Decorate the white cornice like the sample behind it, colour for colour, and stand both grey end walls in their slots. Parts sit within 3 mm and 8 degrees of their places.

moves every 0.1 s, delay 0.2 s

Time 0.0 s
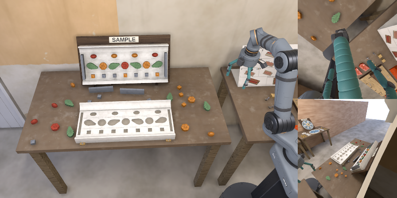C550 R633749502500600500495500600128e644664445

hold
R500503500
R500510500e500509500
R500517500e500518500
R500519500e500522499
R500516500e500518499
R500509500e500510500
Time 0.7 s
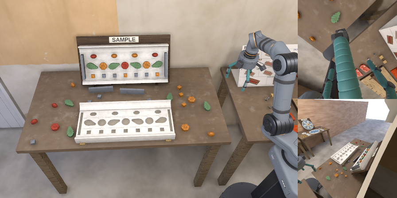C550 R633754502500600500495500600128e644668445

hold
hold
hold
hold
B500500499
B503500496
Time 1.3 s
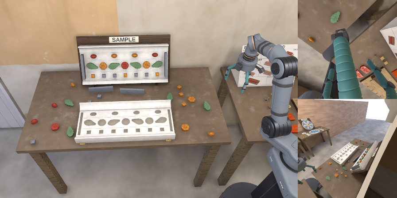C550 R633757502500600500495500600128e644673445

B507500489
B512500482
B516500475
B520501468
B525502461
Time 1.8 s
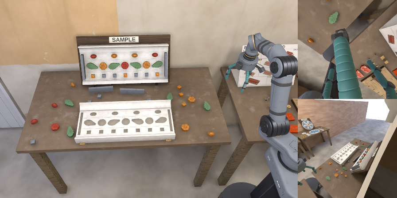C550 R634757504500600500499500600128e643673446

B530502455
B535503450
B539506444
B544509439
B548511434
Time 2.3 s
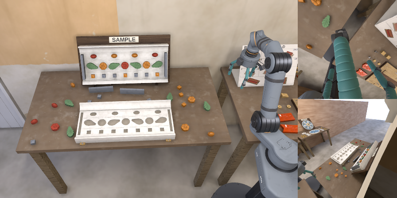C550 R639758510500600500516500599128e639673452

B552514430
B555519426
B558524423
B559528421
B560532418
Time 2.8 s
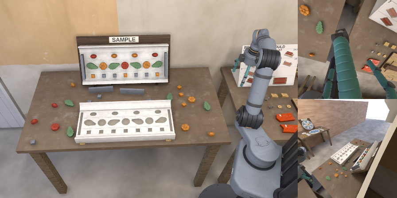C550 R644758513500600499541501591128e630673457

B559537417
B557542416
B555545416
B553548416
B548551416
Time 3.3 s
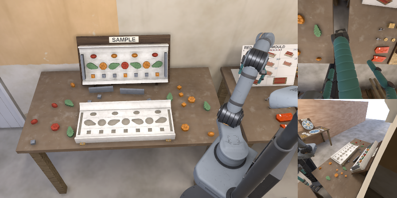C550 R647758504500600500567500574128e616673456

B543553418
B539553420
B534553423
B528552426
B523549430
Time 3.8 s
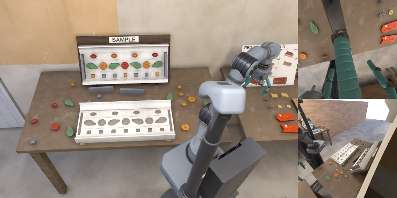C550 R646757483500600500587500550128e602673449

B519546434
B515543439
B512539443
B509535449
B506530455
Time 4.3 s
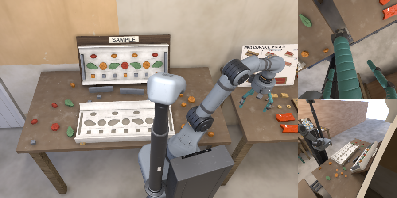C550 R642758459500600500596500526128e590673437

B504525461
B502521467
B501517474
B501512481
B501507488
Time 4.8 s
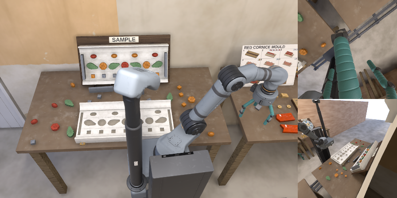C550 R639758442500600500599500511128e583673427

hold
hold
hold
hold
hold
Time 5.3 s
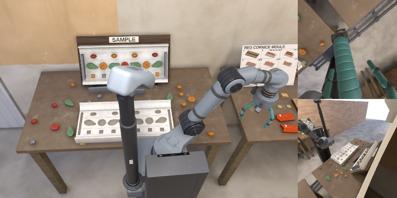C550 R638758438500600500600500509128e582673425

R495494502500502500460
R489490504500504500460
R476493509500507500460
R463501515500509500460
R456509519500510500460
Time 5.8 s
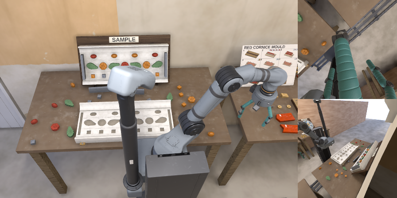C550 R635755440500600500600500504121e579672425

R454516519500510500460
R457525517500510501460
R461532515500510501460
R467539513499510501464
R473545511499509501500
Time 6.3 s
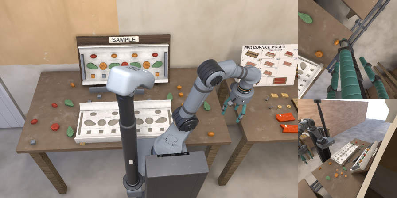C550 R612764449500600500599500485077e561668429

R480549508500509500500
R485550506501510500500
R489551504501510500500
R493550503500510500500
R496545502500510499500
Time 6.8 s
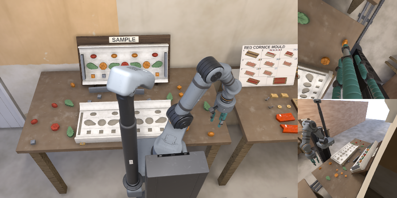C550 R599789454499600500595501467046e562671438

R498537501500509499500
R500527500500507499500
R501517500501505499500
R501508500501503500500
R500502500500501500500
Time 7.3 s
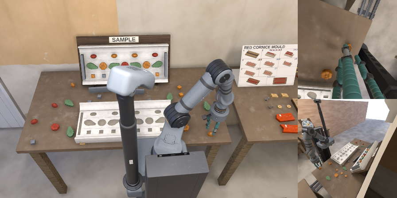C550 R598810455500600499588500453046e575681446

hold
hold
R502504500500503500500
R503510500500505500500
R503514501500504499500
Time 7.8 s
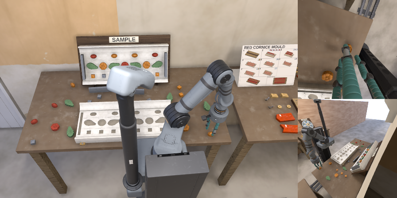C550 R598811455500600500587500450046e577683446

R501516501
R500514500
R500510500
R500506500
R500503500
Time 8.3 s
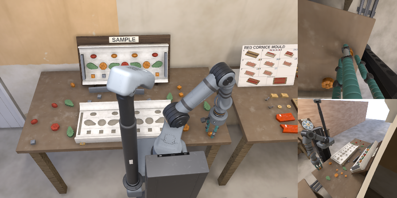C550 R599819455501600500584499446046e581688448

R500501500
hold
R500500500500500500478
hold
hold
hold
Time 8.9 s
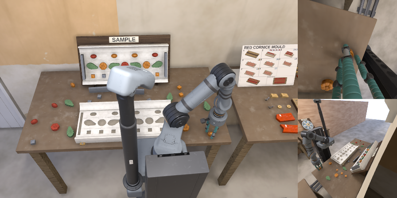C550 R599820455501600500584499446045e582689449

hold
hold
hold
hold
R500496500
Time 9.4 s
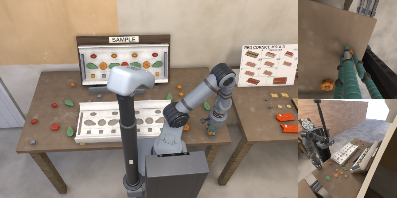C550 R599820455501600500584499446032e582689449

R499489500
R495479501
R487471504500499501500
R475469508
R463474512500499500500
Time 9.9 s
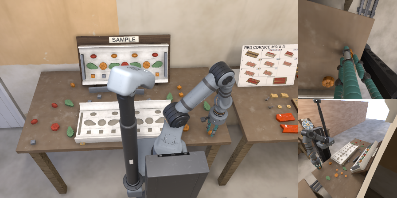C550 R598815455501600500584499446031e579685448

R455481514500499500500
R451487515e451491506
R451492516500499501500e449496506
R450495516e452499506
R450497516e455500506
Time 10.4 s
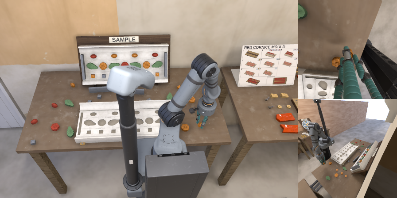C550 R578802462501600500585500448031e556675448

R450499516500499501500e456501504
R450500516500498501500e458501503
R450500516
R450500516500499500500
R450500517
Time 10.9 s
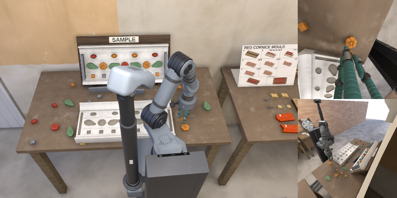C550 R551801471500600500586500450031e531675451

R450500517500499501500
R449500516
R450500516501499501500
R450500516501498501500
R450500516
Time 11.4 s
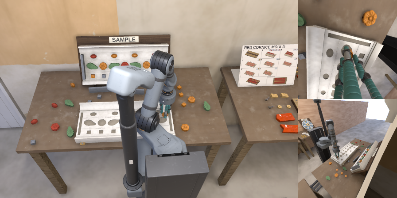C550 R524801479501600499587499451031e511675454

R450500516
R450500516501499501500
R451501516
R456503514500499501500
R465508512500499501500
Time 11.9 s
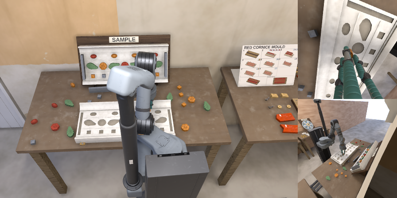C550 R497801488501600500588499453031e494678456

R478512508501499501500
R490514504
R499511501
hold
hold
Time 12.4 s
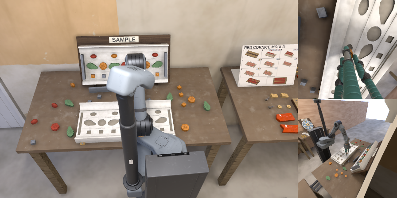C550 R481806493500600500589500454031e484683460

hold
hold
R500501499
R501503499499500500500
R502505498499501500500
R502505498500501500490
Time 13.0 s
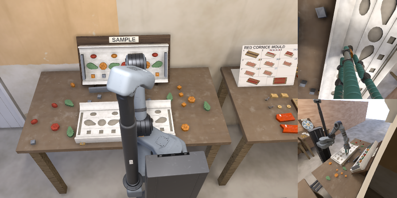C550 R481807493500600501589500454031e484684461

R501505499500501500500
R501505499
R500505500
R500506500
R500505500
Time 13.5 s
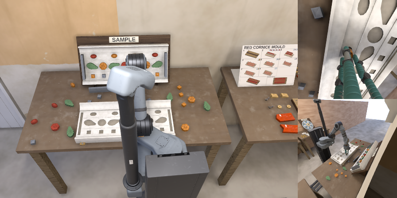C550 R482810492500600500588500453031e485685463

R500504500
R500504500
R500504500
R500504500
R500503500
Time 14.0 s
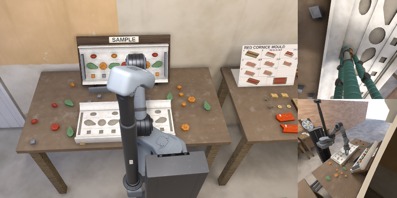C550 R482813492500600500588500453031e484687464

hold
hold
R500501500500500500510
R500501500500500500507
hold
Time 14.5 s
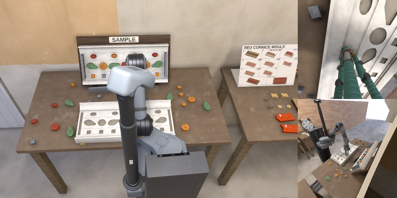C550 R482814493500600499588500453031e484688465

hold
R500499499500500500503
R500491499
R502481502
R511475509
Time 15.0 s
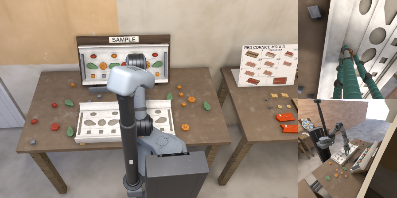C550 R482813492500600499588500453041e484688465

R522476518
R533483527
R540491532
R542497534500501500500
R543500534
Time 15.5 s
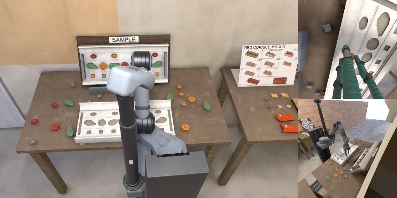C550 R493802501500600499588500453041e491682463

R543501534
R543500534
R542500534500501500500
R543500534
R543500534501501500500
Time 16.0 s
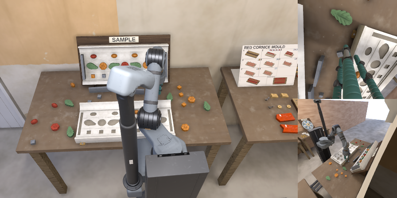C550 R516802519500600499588499452041e507688475

R543500534
R542500534
R542501534501501500500
R542503535
R540506533
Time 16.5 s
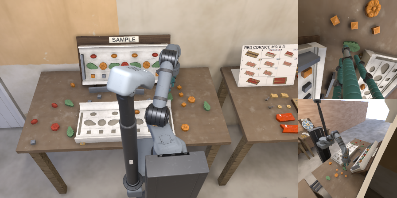C550 R539802538500600498587499451041e525699487

R533511527
R524515521502501499500
R513516513
R504513506
R501506503501500500500
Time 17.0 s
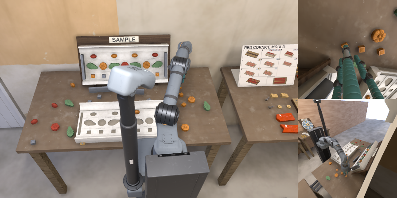C550 R557807551500600498586499449041e540718497

R500501501
hold
hold
R500505499
R501510499500501500500
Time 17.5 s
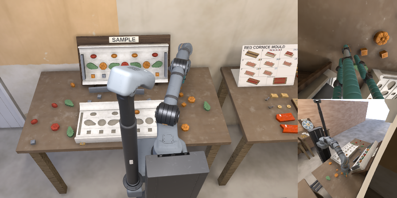C550 R557810552500600499586499449041e541722498

R501515499
R501518500
R500516500501500500500
R500511501
R500506501
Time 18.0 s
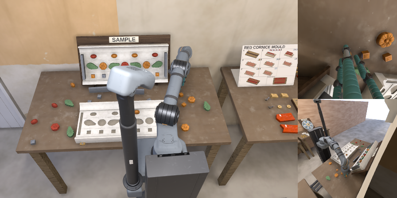C550 R558817552500600499586499448041e542725498

R500504500
hold
hold
hold
R500500500500500500478
hold
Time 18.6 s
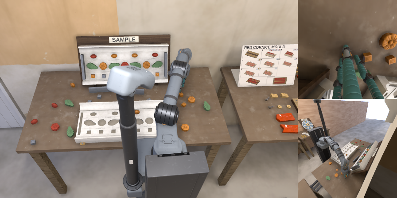C550 R558820552500600500586500448041e542726498

hold
hold
hold
hold
hold
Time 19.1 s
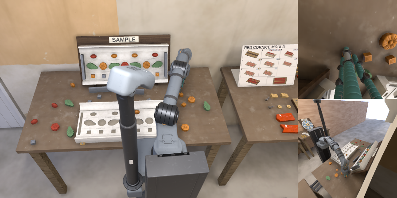C550 R558820552500600500586500448028e542726498

hold
R500495500500499500500
R500487500500498500500
R495477497500496500500
R488467492499495500500
